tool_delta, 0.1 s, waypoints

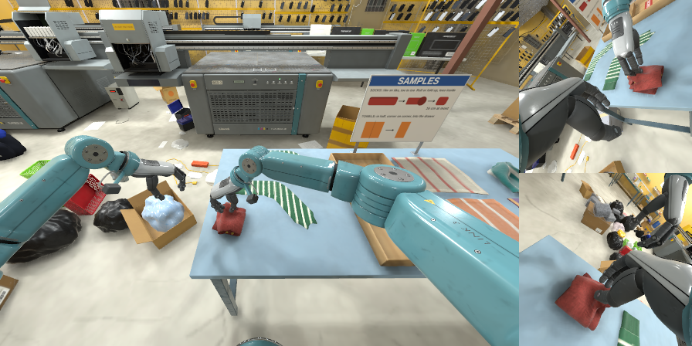R -107 475 347, 4 100 0, -99 4 11, 17, tips 15 34 124, 21 67 125, 4 66 125. L -280 412 369, 0 100 0, -73 0 -68, 46, tips 15 -16 125, 21 -77 125, 5 -77 125. Base. Head 0 42. Camera 1384, 0 67 74, 100 0 0

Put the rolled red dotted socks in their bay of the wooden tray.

R500492494496500500509t500492500i500500500 L500500500500500499499i499500501 B500500500 E505495
